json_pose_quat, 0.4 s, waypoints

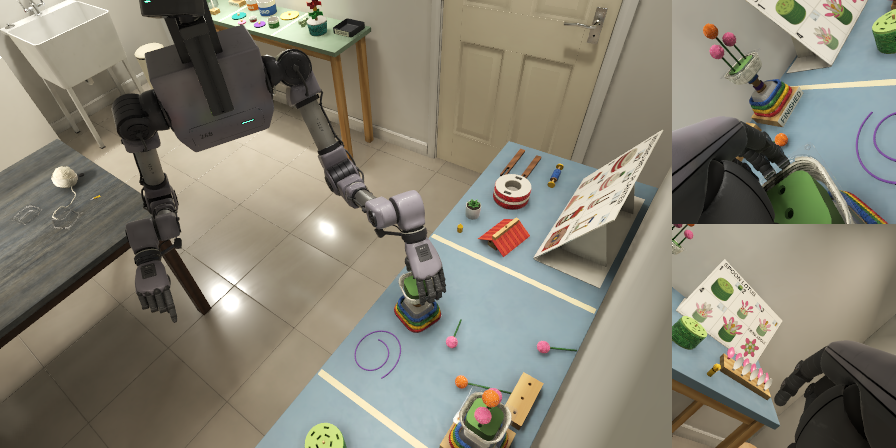R 449 -306 218, 49 -12 -86, 87 12 48, 32, tips 15 14 125, 23 79 126, 5 43 74, -11 40 66, -27 37 59. L 613 314 147, 0 1 -100, -100 9 0, 93, tips 15 15 122, 25 -94 125, 5 -93 125, -15 -95 122, -37 -88 109. Base. Camera 1217 -25 1151, -66 16 -73, 37 92 -13
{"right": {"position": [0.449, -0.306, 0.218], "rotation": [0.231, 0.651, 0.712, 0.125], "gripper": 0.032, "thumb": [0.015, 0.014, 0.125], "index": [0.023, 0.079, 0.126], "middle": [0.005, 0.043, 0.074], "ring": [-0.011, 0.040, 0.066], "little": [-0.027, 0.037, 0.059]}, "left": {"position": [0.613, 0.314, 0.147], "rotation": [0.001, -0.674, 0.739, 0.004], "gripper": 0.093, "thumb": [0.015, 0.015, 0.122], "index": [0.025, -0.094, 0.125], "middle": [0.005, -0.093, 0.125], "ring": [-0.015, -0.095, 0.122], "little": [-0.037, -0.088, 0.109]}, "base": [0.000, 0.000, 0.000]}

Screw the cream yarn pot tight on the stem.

{"right": {"position": [0.449, -0.306, 0.219], "gripper": 0.031}, "left": {"position": [0.612, 0.312, 0.142], "rotation": [0.000, -0.448, 0.894, -0.001], "gripper": 0.078, "thumb": [0.015, -0.001, 0.126], "index": [0.024, -0.086, 0.126], "middle": [0.005, -0.090, 0.125], "ring": [-0.015, -0.093, 0.122], "little": [-0.036, -0.089, 0.110]}}
